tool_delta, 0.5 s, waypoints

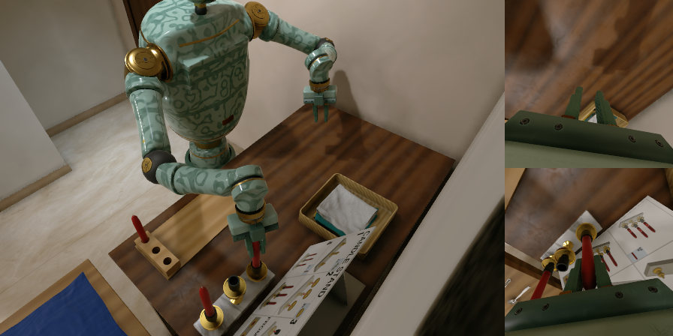R -6 717 405, 8 98 -20, 95 -1 31, 20. L 237 718 944, 15 98 -13, 95 -18 -25, 24. Base. Camera 897, -2 72 69, 100 2 0

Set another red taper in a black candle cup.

R501500502500501500494 L499501501500500500500 B500500500
